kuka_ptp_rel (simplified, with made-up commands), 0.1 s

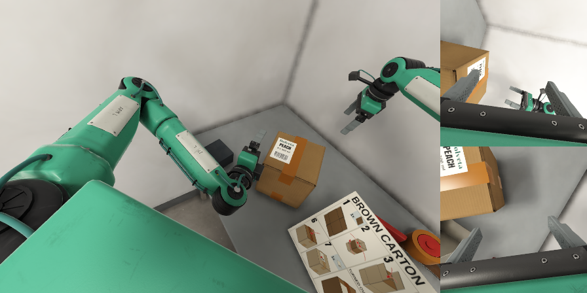R joints 87 20 -92 48 100 -80 -60, 796 -163 320, 1 21 -98, 100 -4 0, 110. L joints 77 30 -118 133 -20 -105 -161, 515 90 337, 99 -5 -14, 14 0 99, 110. Torso joints 767. Base. Head 26 50. Camera 126 34 793, 57 28 -77, 44 -90 0

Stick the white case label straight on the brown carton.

END
